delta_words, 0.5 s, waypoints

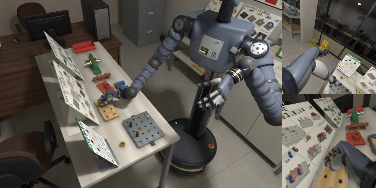R -231 942 929, -70 58 -41, -50 0 87, 4, tips 15 32 124, 16 58 125, 6 44 69, -10 40 61, -21 40 55. L 261 558 612, -82 56 13, 16 1 99, 96, tips 15 12 123, 21 -106 124, 4 -106 125, -13 -107 122, -28 -104 102. Camera 995, 2 68 73, 100 -3 0

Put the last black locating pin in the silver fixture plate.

R right 1 up 22 near 1 ccw 1 close 4t501513496i502488496m500500495r500500496l500501497 L right 0
